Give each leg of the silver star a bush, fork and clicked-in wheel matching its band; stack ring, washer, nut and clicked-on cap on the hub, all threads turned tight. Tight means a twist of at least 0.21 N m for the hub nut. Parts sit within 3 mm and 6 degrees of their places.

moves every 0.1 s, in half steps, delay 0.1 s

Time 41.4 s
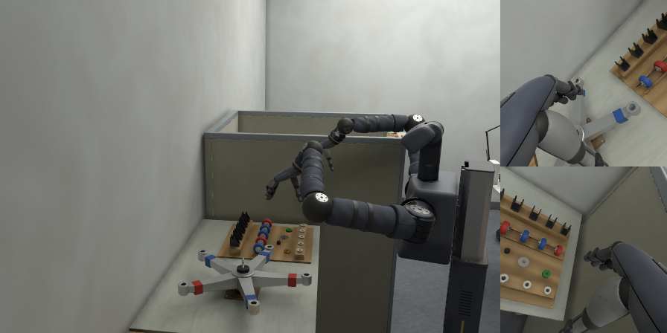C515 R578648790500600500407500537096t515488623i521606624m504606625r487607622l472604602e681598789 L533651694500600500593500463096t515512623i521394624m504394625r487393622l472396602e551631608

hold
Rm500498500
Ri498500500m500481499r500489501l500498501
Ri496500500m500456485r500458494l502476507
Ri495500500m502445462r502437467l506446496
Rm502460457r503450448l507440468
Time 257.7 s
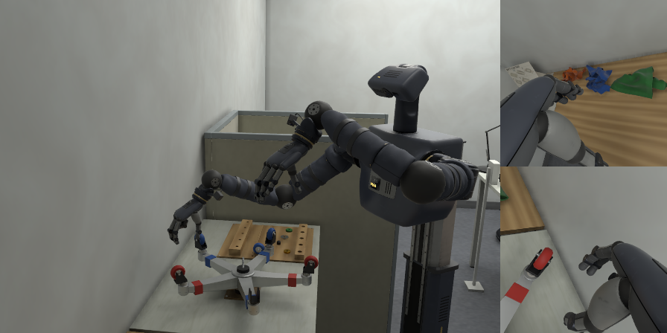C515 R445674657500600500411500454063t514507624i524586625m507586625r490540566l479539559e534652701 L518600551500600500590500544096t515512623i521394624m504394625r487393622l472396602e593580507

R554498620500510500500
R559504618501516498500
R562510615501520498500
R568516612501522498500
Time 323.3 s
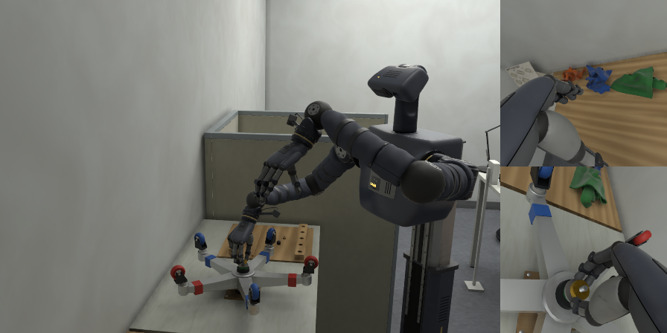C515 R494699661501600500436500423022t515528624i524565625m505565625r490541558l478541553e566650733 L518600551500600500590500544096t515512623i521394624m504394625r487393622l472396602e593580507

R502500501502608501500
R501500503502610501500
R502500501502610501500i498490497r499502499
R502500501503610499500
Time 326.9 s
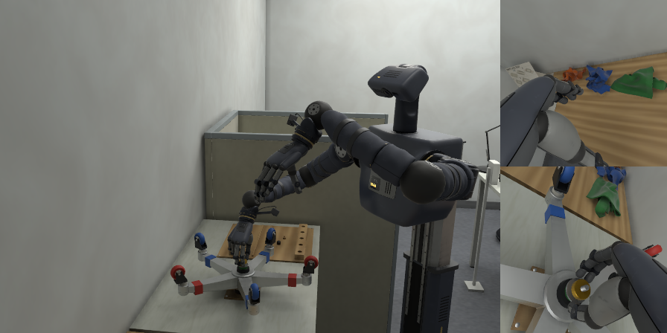C515 R494700661500600501467501406035t515522624i523571625m506572625r490541566l478539560e559642737 L518600551500600500590500544096t515512623i521394624m504394625r487393622l472396602e593580507

R497498501498398499500
R498498499498404499500t500504500i500496500m500495500
R499498497498440499500
R499498497500478500500t500504500i500496500m500495500
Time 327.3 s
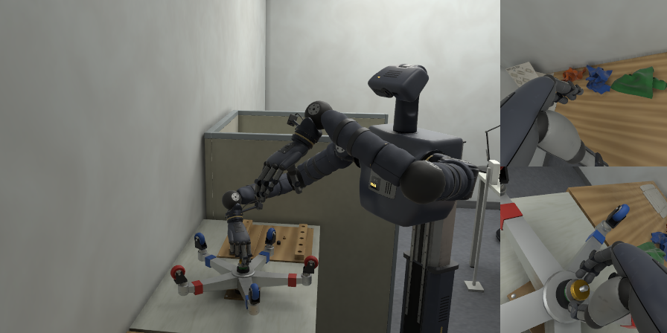C515 R494699661500600500535500406030t515524624i523569625m506569625r490541566l478539560e547643728 L518600551500600500590500544096t515512623i521394624m504394625r487393622l472396602e593579507

Rt500503500i500496500m500495500
Rt500500501i500496500m500495500
Rt500498500i500495500m500499500
Rt501502500i500499500m500498499
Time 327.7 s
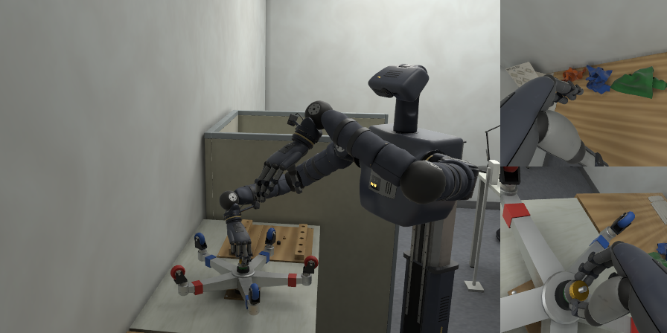C515 R494699661500600500538500408025t515525625i523565625m506565626r490541566l478539560e545643726 L518600551500600500590500544096t515512623i521394624m504394625r487393622l472396602e593579507

Rt501510498i500497499m500495498r500500499l501500499
Rt501517496i499493498m500492497r500500497l501500497
Rt501514496i499494498
R501500503500510500500t501514497i499492498m499491497r500500497l501500497
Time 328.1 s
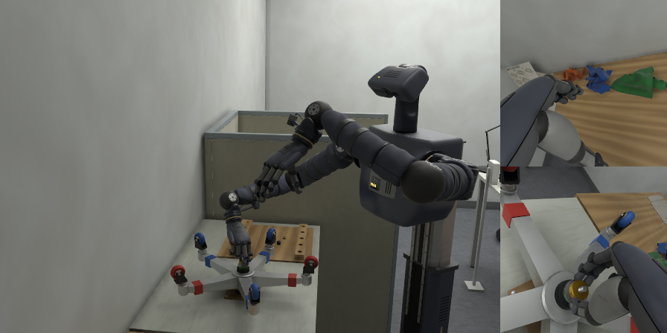C515 R493699661500600500538500407022t515527624i524564625m506565626r490541563l479539557e545643726 L518600551500600500590500544096t515512623i521394624m504394625r487393622l472396602e593580507

R502500501500548500500r500500497l501500498
R501502503500586500500l500500498
R501500503500604500500t502516496i499492498m500491497r500500497l500500498e563484555
R502500501500606500500t503518495i498491497m500490496l500500498e576518532
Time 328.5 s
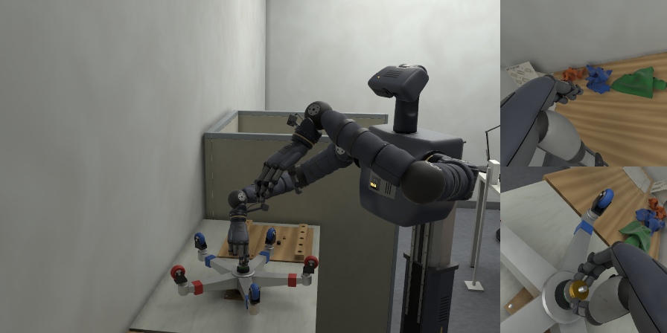C515 R494699661500600500497500400022t514528624i524564625m506564626r490540560l479540555e551642732 L518600551500600500590500544096t515512623i521394624m504394625r487393622l472396602e593580507

R502502501500604500500t503519494i498489496m500488495r500501497l500501498e586558499
R502502501500606500500l500501498e586576475
R502502501502608501500
R502500501502608501500r500501499l500501499e569592424
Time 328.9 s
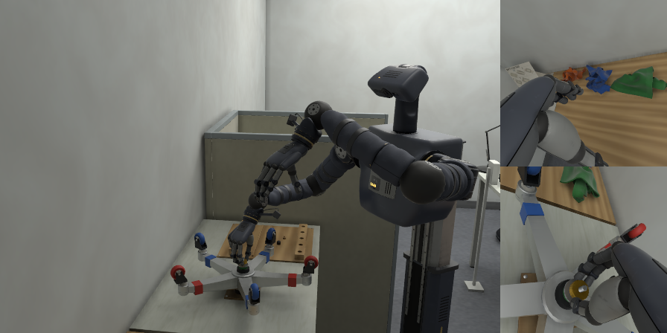C515 R494700661500600500422500437021t514528624i524564625m506564626r490541557l478541552e570655731 L518600551500600500590500544096t515512623i521394624m504394625r487393622l472396602e593580507

R502500501500608500500
R502502501500610500500
R502502501503610499500r499501499l500501499
R502500501503610499500
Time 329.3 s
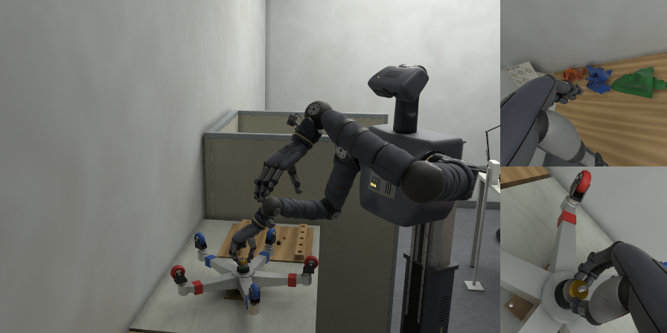C515 R493700661500600499400500500021t515528624i524564625m506564625r490542557l478541552e579669714 L518600551500600500590500544096t515512623i521394624m504394625r487393622l472396602e593580507

R503502499501608498500e485538371
R503502499501608498500e468520385
R502500501503608499500
R502500501503600499500
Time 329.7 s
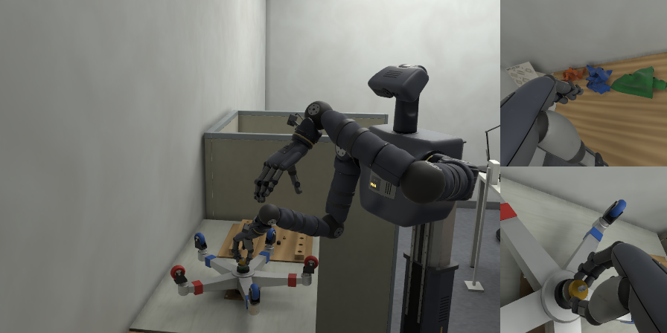C515 R493700661500600499430501572021t516528624i524564625m506563625r490543556l478542551e577678688 L518600551500600500590500544096t515512623i521394624m504394625r487393622l472396602e593580507

R503500499501564498500t501516495i498491497m500492497
Rt500514496i498492498m500494498
Rt500515496i498491498m500492497
R503500499500498500500t501517495i498490497m500491496
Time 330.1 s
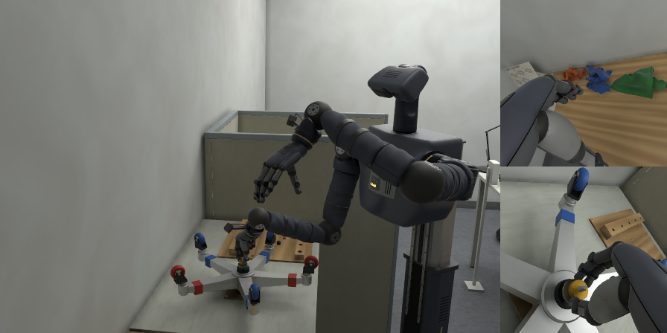C515 R494700661500600500463500593021t516528624i524565625m506564625r490543556l478542551e572678672 L518600551500600500590500544096t515512623i521394624m504394625r487393622l472396602e593580507

Rt500514496i499492498m500493497
Rt500505499i500497499m500498499
Rt500499500i500501500m500501500
Rt500498500i500502500m500502500
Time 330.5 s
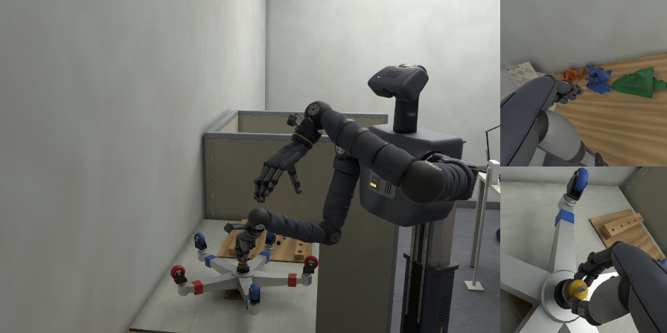C515 R494699661500600500463500593023t516527624i524566625m507565626r490543556l478542551e572678672 L518600551500600500590500544096t515512623i521394624m504394625r487393622l472396602e593580507

Rt500496500i499503500m500503500
R500500500t500495500i500504500m500504500
Ri500505500m500506500r500500503l501498503
Ri500503500r500499504l501497504
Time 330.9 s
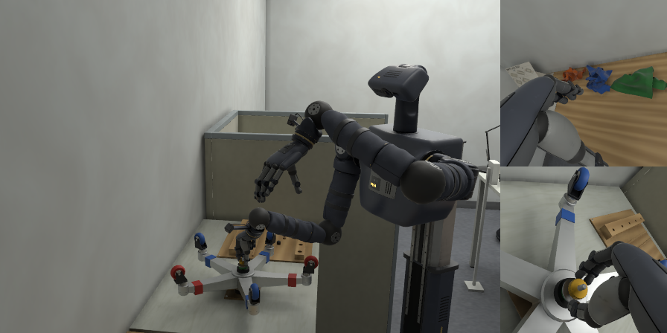C515 R494700661500600500462500592031t516523624i524570626m507569626r490543556l478542551e572678672 L518600551500600500590500544096t515512623i521394624m504394625r487393622l472396602e593580507

Rt499499500r500498507l500499504
Rr500499504l500499502
R500500500500492500500r500501503l500500502
R499500502500456500500r500500502e517504551
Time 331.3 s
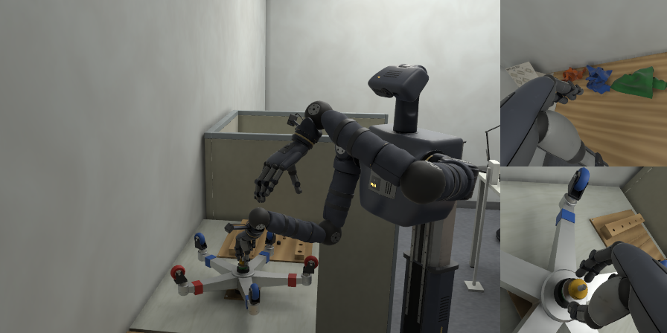C515 R494700661500600500461500592036t515521624i524572626m507572626r490541562l478540555e572678672 L518600551500600500590500544096t515512623i521394624m504394625r487393622l472396602e593580507

R499500502500418500500r500500502l501500502
R501498503500398500500
R501498503499392502500r500500502l501500502e530480629
R502500501499392502500
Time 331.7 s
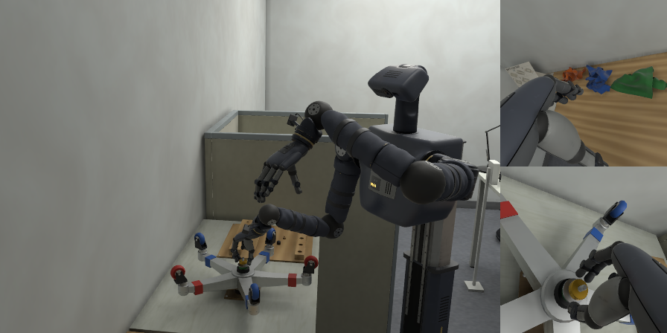C515 R494700661501600500417500555036t515521624i524572626m507572626r490541565l479540558e577678688 L518600551500600500590500544096t515512623i521394624m504394625r487393622l472396602e593580507

R503500499498392499500r500499501
R500498500498392499500l500500501
R500498500497392501500
R499498502497392501500
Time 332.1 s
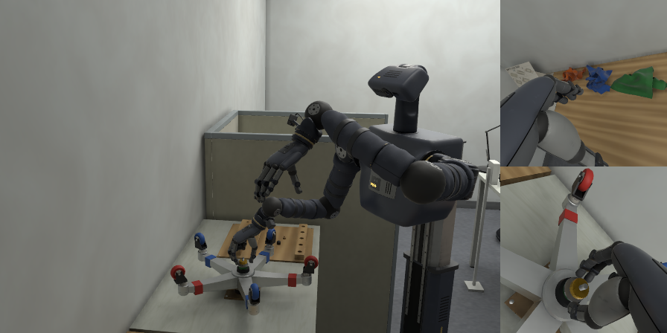C515 R494700661501600501404501470036t515521624i524572626m507572626r490540566l479539559e576664721 L518600551500600500590500544096t515512623i521394624m504394625r487393622l472396602e593580507

R499498502497392501500
R497498501498396499500
R496498500498400499500
R495498502498404499500
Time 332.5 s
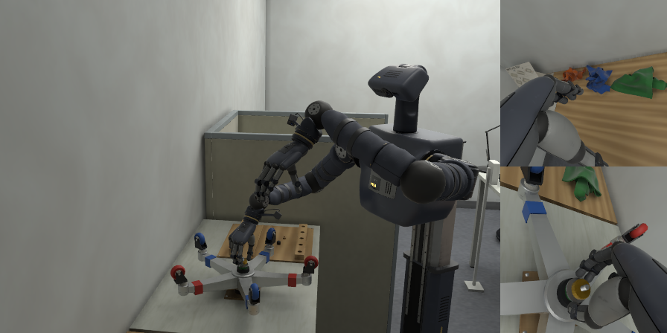C515 R494700661500600501444501417036t515521624i524572626m507572626r490540566l478540559e565648735 L518600551500600500590500544096t515512623i521394624m504394625r487393622l472396602e593580507

R497498503497404501500
R497498501497400501500
R498498499498396499500t500501500i500499500m500498500
R499498497498420499500t500505500i500494500m500494500
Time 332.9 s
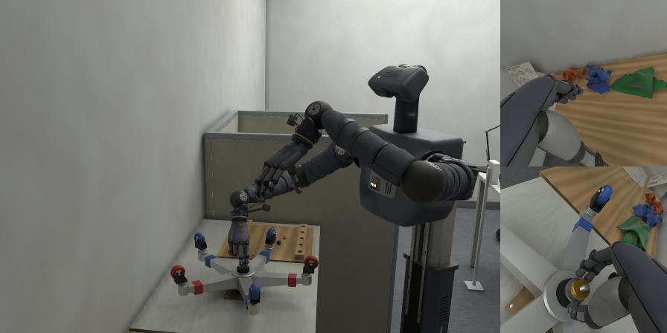C515 R494700661500600500512500401036t515521624i524572626m507572626r490540566l478540559e552642733 L518600551500600500590500544096t515512623i521394624m504394625r487393622l472396602e593579507

R499498497498460499500
Rt500505500i500494500m500494500
Rt500504500i500494500m500494500
Rt500499500i500494500m500497500
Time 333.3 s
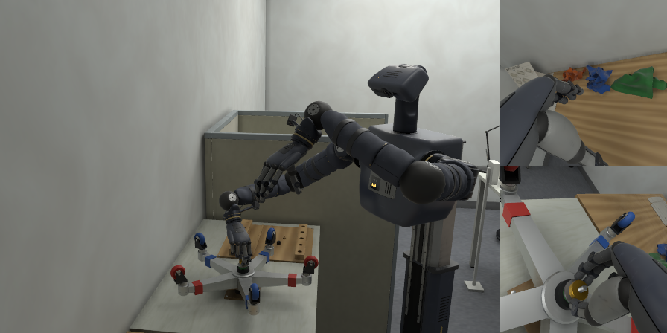C515 R494700661500600499539499408025t515526624i524566626m507566626r490540566l478540559e545644726 L518600551500600500590500544096t515512623i521394624m504394625r487393622l472396602e593579507

Rt501505499i499497499m500497498
Rt502513497i499495498m499494497r500500497l500500498
Rt502521494i498492497m499491496l501500497
R501500503502528501500t502517495m500492497r500500497
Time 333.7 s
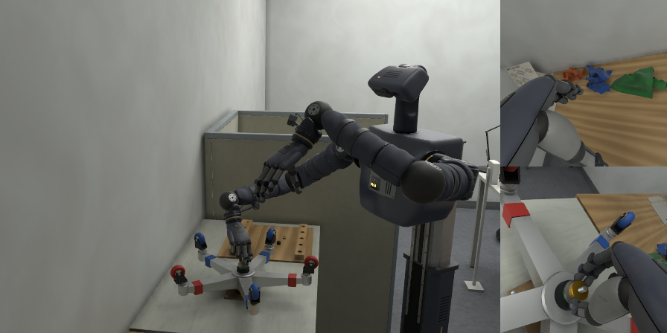C515 R493700661500600499538499408022t514528624i524564626m506564625r490540564l478540558e545644726 L518600551500600500590500544096t515512623i521394624m504394625r487393622l472396602e593580507

R501500503502570501500t502517495i499490497m500491497r500500497l501501498
R501500503500598500500r500500497l501500498
R502500501500606500500t503518495i498489497m500490497r500500497l500500498e570500544
R503500499500606500500t504519495m500489496r500500497l500500498e585544512
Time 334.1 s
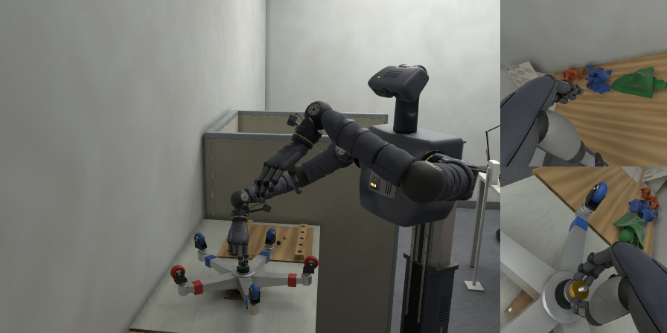C515 R494700661500600500478501402021t514528624i524564626m506565626r490540561l479540555e556642735 L518600551500600500590500544096t515512623i521394624m504394625r487393622l472396602e593580507

R502500501500606500500t504519494l500500498e590570485
R504500502500606500500r500501497l500501498
R504502502502608501500e574586437
R502502501502608501500
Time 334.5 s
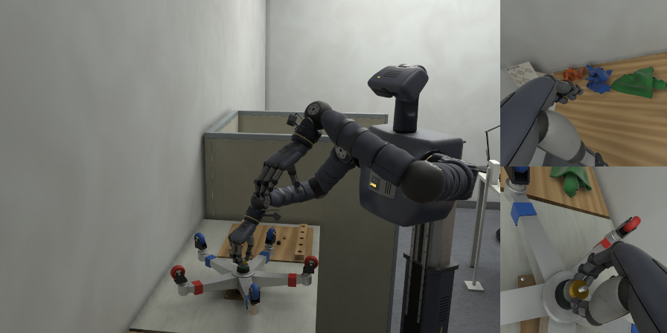C515 R494700661500600500423500436021t514528624i524564626m507565626r490540558l478541553e569653732 L518600551500600500590500544096t515512623i521394624m504394625r487393622l472396602e593579507

R502500501500610500500i499488496r500501499l500501499
R502500501500610500500
R502502501503610499500
R503502499503610499500r500502499l500500499
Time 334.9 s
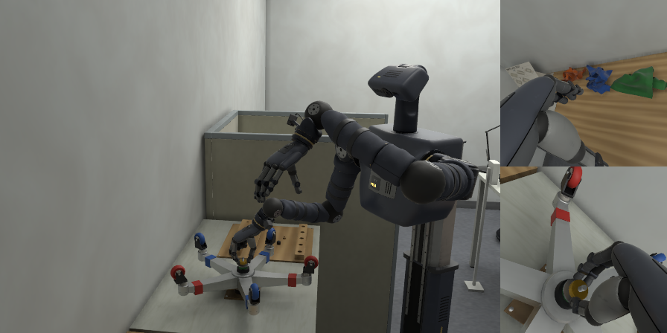C515 R493700661500600499401500510021t515528624i525564626m507564626r490541557l478542551e580671710 L518600551500600500590500544096t515512623i521394624m504394625r487393622l472396602e593579507

R503500499501608498500e474530377
R503500499501608498500
R500500500501608498500e455502386
R501500498501584498500
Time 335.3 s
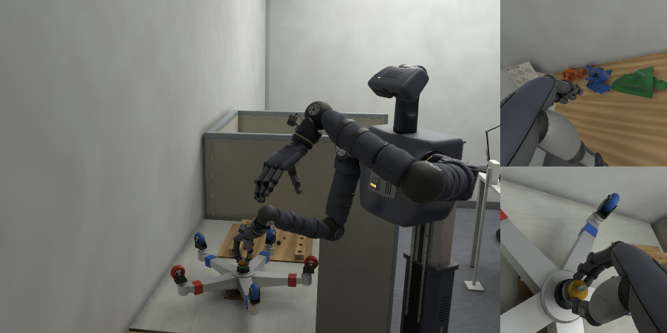C515 R494700661500600499437500578021t515528624i525564626m507564625r490543556l478542551e577678684 L518600551500600500590500544096t515512623i521394624m504394625r487393622l472396602e593580507

R503500499503542499500
R503500499
hold
hold
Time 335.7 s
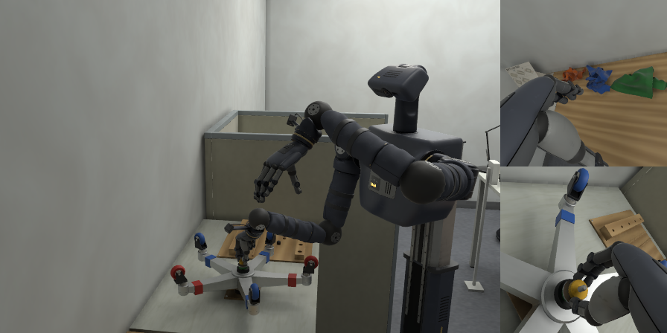C515 R494700661500600500462500593021t515528624i525564625m507563625r490543556l478542551e572678672 L518600551500600500590500544096t515512623i521394624m504394625r487393622l472396602e593579507

Rt501510497i498494498m499495498
Rt499500500i500499500m500499500
Rt500498500i500501500m500501500
Rt500497500i500502500m500503500
Rt500497500i500504500m500504500
Rt500495500i500507500m500507500r500499502l500499501
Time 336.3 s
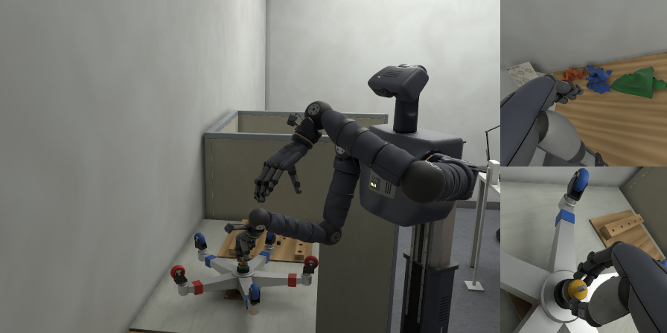C515 R494700661500600500462500592025t515525624i525566626m507566626r490543556l478542551e572678672 L518600551500600500590500544096t515512623i521394624m504394625r487393622l472396602e593579507

Rt500497500i499506499r500496504l501498505
Ri499503499r500499505l501499504
Ri499500500r500499503l501498504
Rr499501504l500499504
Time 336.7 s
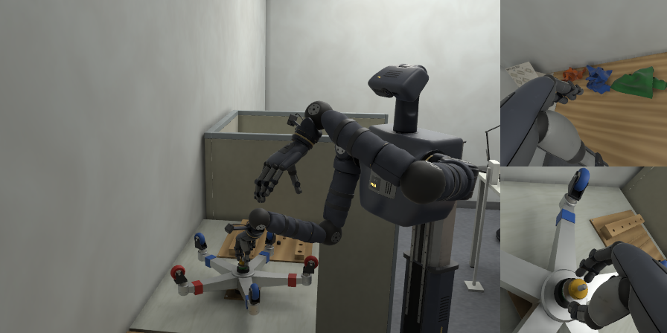C515 R494700661500600500462500592036t515522624i524572625m507572626r490540560l478540554e572678672 L518600551500600500590500544096t515512623i521394624m504394625r487393622l472396602e593579507

R499500502500478500500l500499504
R499500502500436500500r500501503
R501500503500404500500m500499500r500500502e535500608
R502498501498394499500
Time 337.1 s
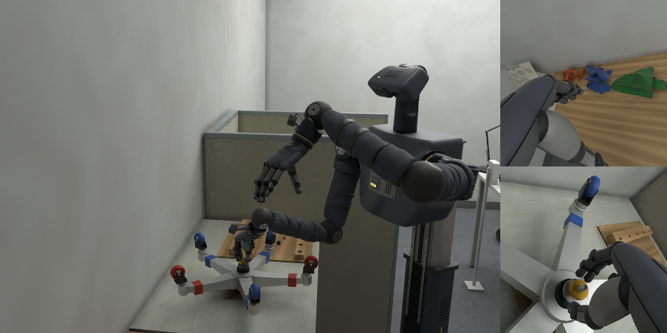C515 R494700661500600500436500577036t515521624i524572625m507573626r490541564l478539559e576678684 L518600551500600500590500544096t515512623i521394624m504394625r487393622l472396602e593580507

R502498501498392499500r500499501
R500498500499392502500r500499501e511460636
R500500500499392502500
R500500500498392499500
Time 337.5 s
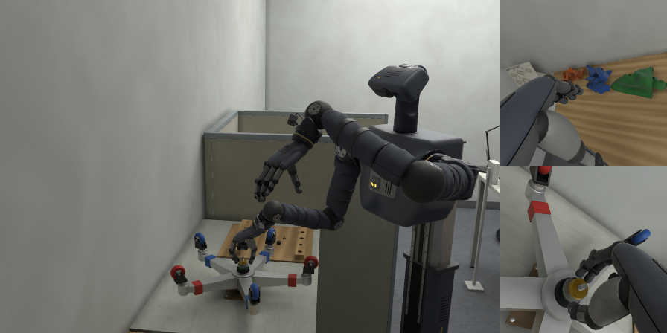C515 R494700661500600501400500509035t515521624i524572625m507572626r490540565l478539559e578670712 L518600551500600500590500544096t515512623i521394624m504394625r487393622l472396602e593580507

R499498502498392499500
R499498502497392501500
R499498502497394501500
R499498502498400499500e431412552
